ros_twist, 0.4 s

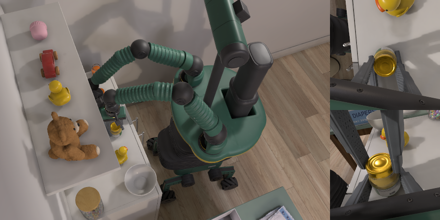R 507 19 823, -31 81 -50, 93 36 -1, 58. L 508 16 874, 0 0 -100, 100 -5 0, 49. Base. Camera 531 794 2361, -17 -48 -86, -97 22 6

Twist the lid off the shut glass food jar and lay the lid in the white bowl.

right_twist: {linear: {x: 0.000, y: 0.000, z: 0.000}, angular: {x: 0.00, y: 0.00, z: 0.00}}
right_gripper: {position: 0.048}
left_twist: {linear: {x: 0.000, y: 0.000, z: 0.009}, angular: {x: 0.01, y: -0.01, z: 1.51}}
left_gripper: {position: 0.039}
cmd_vel: {linear: {x: 0.000, y: 0.000}, angular: {z: 0.000}}
